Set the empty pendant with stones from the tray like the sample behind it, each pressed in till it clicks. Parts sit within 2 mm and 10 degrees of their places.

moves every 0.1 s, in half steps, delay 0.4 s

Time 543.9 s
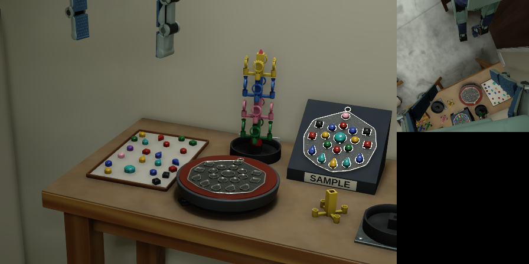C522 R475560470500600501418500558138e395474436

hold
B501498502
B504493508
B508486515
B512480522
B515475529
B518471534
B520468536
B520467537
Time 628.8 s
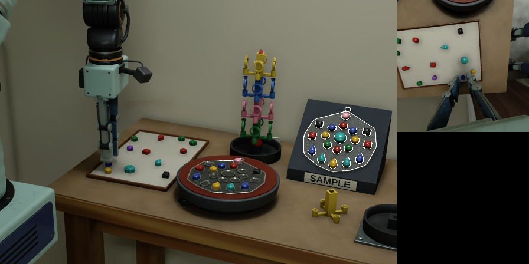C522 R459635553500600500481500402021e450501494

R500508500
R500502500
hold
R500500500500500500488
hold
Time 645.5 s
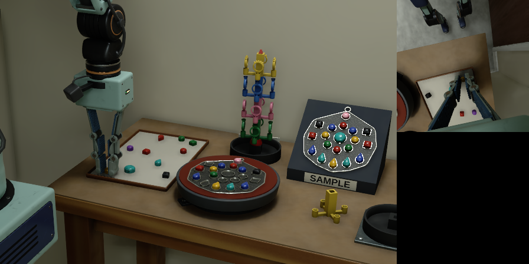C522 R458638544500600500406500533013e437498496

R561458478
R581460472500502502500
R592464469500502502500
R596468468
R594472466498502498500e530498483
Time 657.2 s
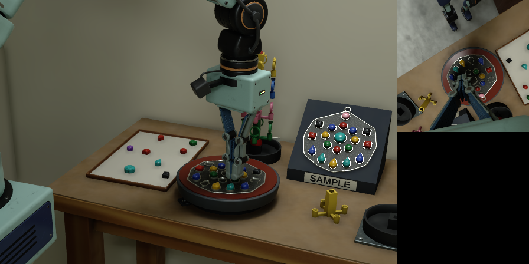C522 R519627517501600501421500561000e464499483

R492474519500508500500
R482470538500514500500
R471482565500524500500
R463492585500530500500
R458500594500534500500
R458506592500534500500
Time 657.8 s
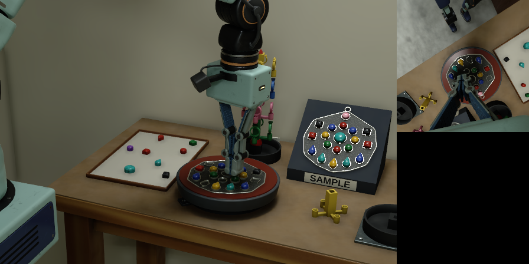C522 R518624519500600500423500563004e462498483

R458512592500532500500
R458516592500534498500
R460522590500534498500
R461528588502534500500
R466536575502532500500
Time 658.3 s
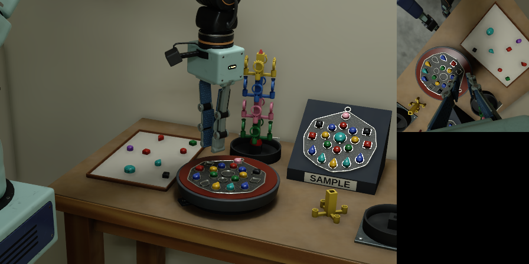C522 R507623544500600500446500584021e453505497

R474538558502528500500
R484532535500522500500
R494524515500514500500
R499514506502506498500
hold
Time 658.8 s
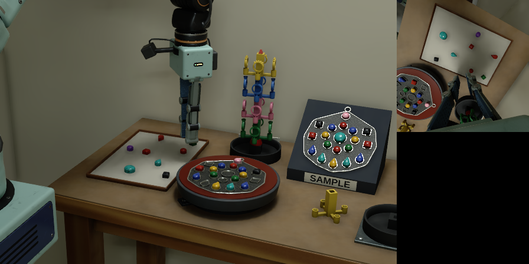C522 R498629565500600500471500596021e448516507

hold
hold
R500510500
R498520500
R500518500
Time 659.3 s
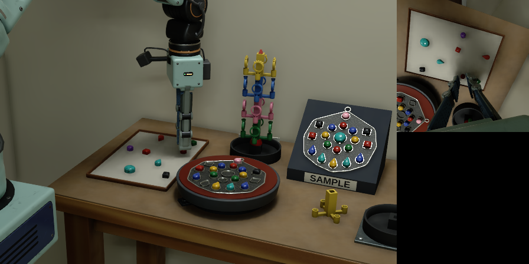C522 R495635570500600500483500599021e447521511

R500508500
R500502500
R500502500500500502488
R500500500
R500500500500500500500
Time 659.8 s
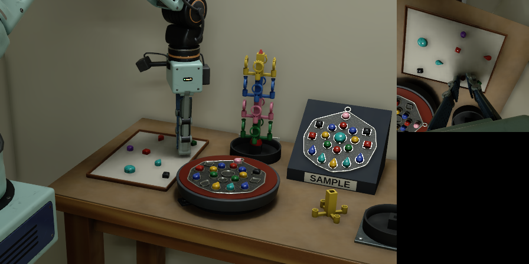C522 R495638570500600500483500598021e448523512

hold
hold
hold
R500490500
R500480498
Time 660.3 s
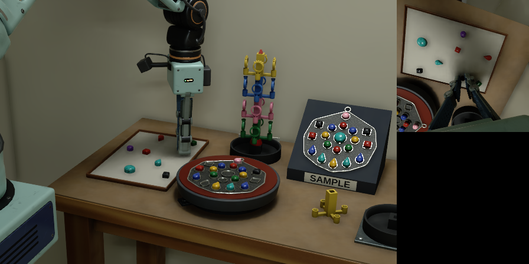C522 R495638570500600500483500598013e448523512

R503466488500506500500
R509454475500512500500
R520448448500518500500
R528446425500524500500e492444463
R531454411498526502500
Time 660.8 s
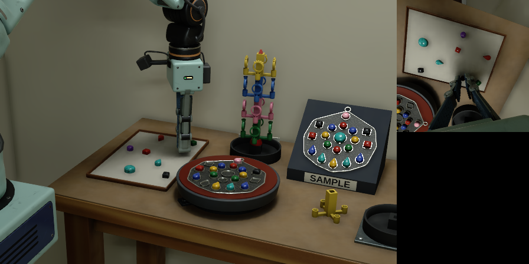C522 R495636570500600500483500598013e448522511

R532464405498526502500
R536474401498526500500
R537480399498526500500
R537492399498526500500
R534504403498526500500
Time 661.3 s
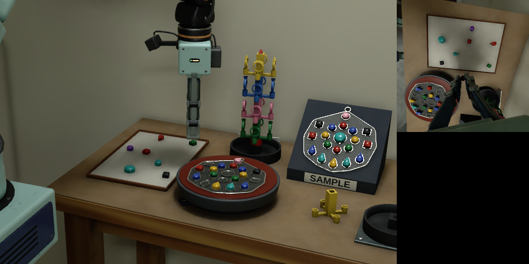C522 R501623554500600501501499600013e446508502

R529520419498524500500
R521534438498522500500
R512536465498518500500
R506528485500512500500
R500516496
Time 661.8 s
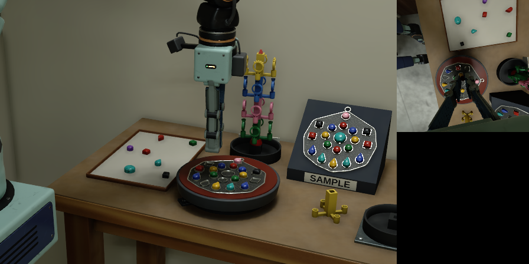C522 R511619527500600501526499597013e449498491

hold
hold
hold
R500506500
R500510502
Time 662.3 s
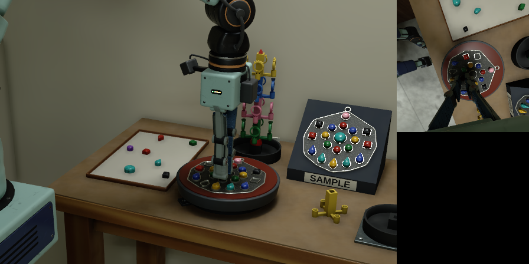C522 R514626518500600500539500592013e453500491

R502510502
R502508500500500500510
R500504500500500500505
hold
hold
R498500500
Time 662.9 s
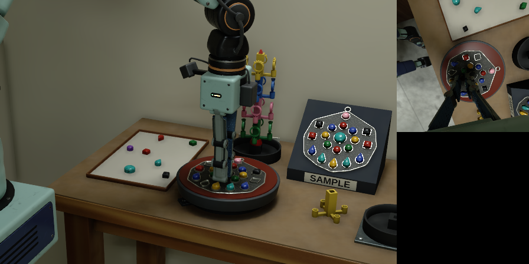C522 R514628518500600500539500592013e453500492

R498492500
R500484500
R500486500
hold
R500500500
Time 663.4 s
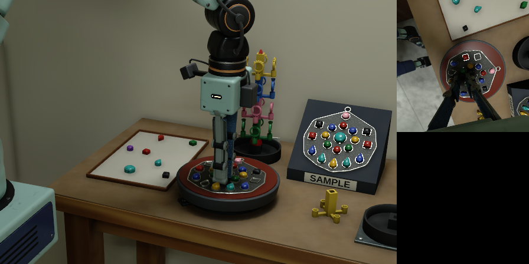C522 R514628518500600500539500592018e453501492

R500500500500500500482
hold
hold
hold
hold
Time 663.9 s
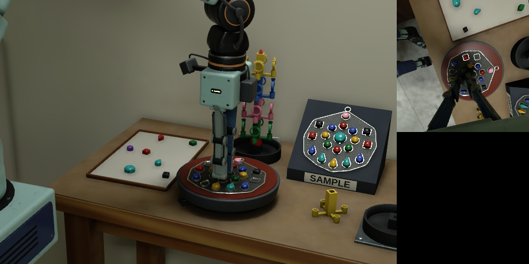C522 R514626518500600500539500592018e452499491

hold
R500502500
R500516500
R500530500
R500526498
hold
